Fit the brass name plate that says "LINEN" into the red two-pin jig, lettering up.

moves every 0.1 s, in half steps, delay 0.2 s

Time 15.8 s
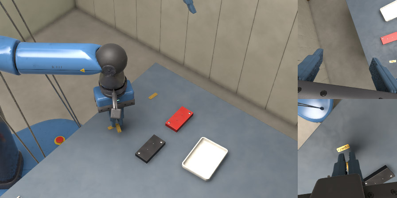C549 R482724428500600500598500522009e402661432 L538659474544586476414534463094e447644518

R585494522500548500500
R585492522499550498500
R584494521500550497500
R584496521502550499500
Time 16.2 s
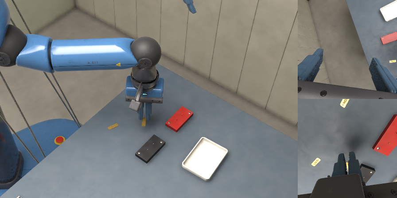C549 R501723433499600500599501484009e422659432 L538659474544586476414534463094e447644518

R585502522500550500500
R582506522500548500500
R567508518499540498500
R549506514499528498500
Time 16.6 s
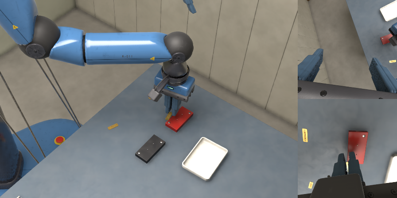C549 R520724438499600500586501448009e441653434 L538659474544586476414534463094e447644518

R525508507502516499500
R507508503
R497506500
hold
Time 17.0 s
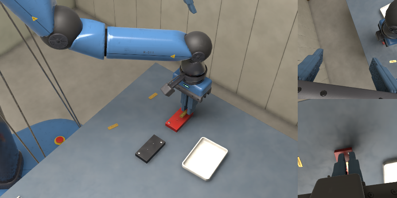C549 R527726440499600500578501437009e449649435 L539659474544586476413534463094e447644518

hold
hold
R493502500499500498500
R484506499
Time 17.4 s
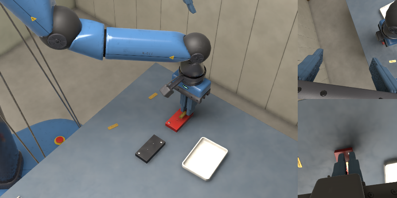C549 R526726439500600500578500437009e449649435 L538659474544586476414534463094e447644518

R487508499
R496508501
R498508501
R500508500
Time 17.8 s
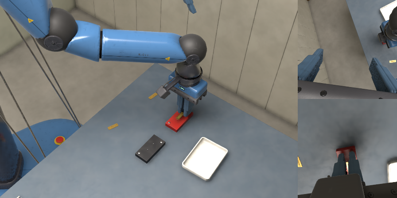C549 R524728439500600500578500437009e447650435 L538659474544586476414534463094e447644518

hold
hold
R498502501
R497502502
hold
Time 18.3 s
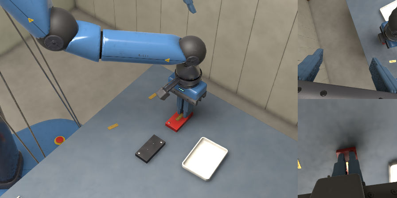C549 R524729439500600500578500437009e447650435 L538659474544586476414534463094e447644518

hold
hold
hold
R498500501500500500506
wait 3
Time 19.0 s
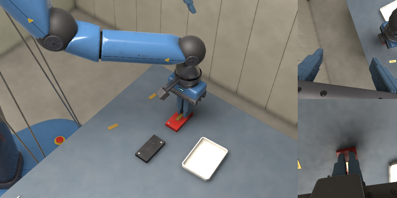C549 R524729440501600500578499437009e446650435 L538659474544586476414534463094e447644518

hold
R495496496
R491490491501498502492
R486490481
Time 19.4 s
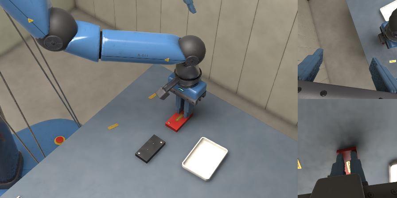C549 R524729440501600500578499437015e446651435 L538659474544586476414534463094e447644518

R482494476
R487500485
R495504494
R500508500
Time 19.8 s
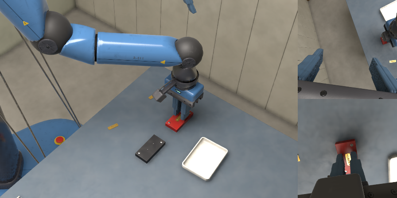C549 R521727436500600500578500438005e442652433 L538659474544586476413534463094e447644518

R501510502
hold
hold
R500494500500500500505
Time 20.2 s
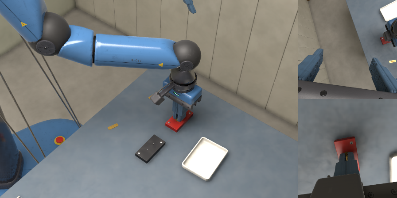C549 R521729435500600500578500438004e443652433 L538659474544586476414534463094e447644518

R497480500499500498523
R493456500501500487500
R486440501502500476540
R476440498501500467532
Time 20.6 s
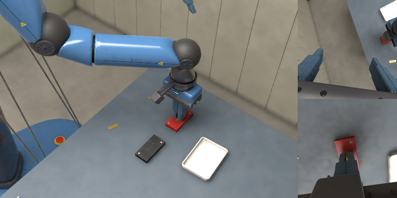C549 R521725435502600500578498438007e438654433 L539659474544586476413534463094e447644518

R472448498501500460537
R472452498503500456500
R473454500502500454527
R473454500500500456500
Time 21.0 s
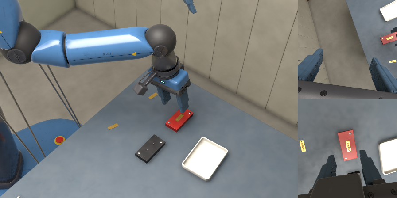C549 R515713435528596501575478438064e416660432 L538659474544586476413534463094e447644518

R474452499501500457515
R479458498501500464500
R483470500501500474500
R490486500502500486500
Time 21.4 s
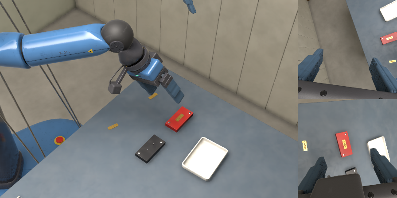C549 R510703435557582501565456437094e395660432 L538659474544586476413534463094e447644518

R497496500
hold
hold
hold
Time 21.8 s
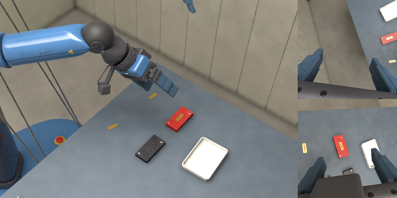C549 R508700435564577502560451437094e390660432 L538659474544586476414534463094e447644518

hold
hold
hold
hold
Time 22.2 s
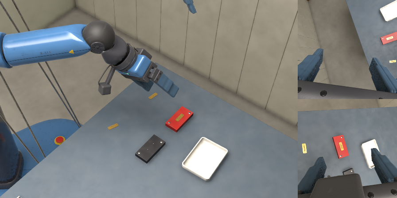C549 R508700435564577502560451437094e390660432 L538659474544586476414534463094e447644518

hold
hold
hold
hold
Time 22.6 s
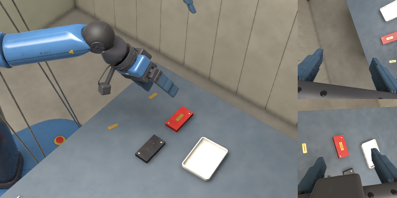C549 R508700435564577502560451437094e390660432 L538659474544586476413534463094e447644518

hold
hold
hold
hold
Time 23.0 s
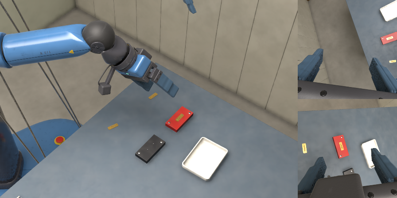C549 R508700435564577502560451437094e390660432 L538659474544586476414534463094e447644518

done
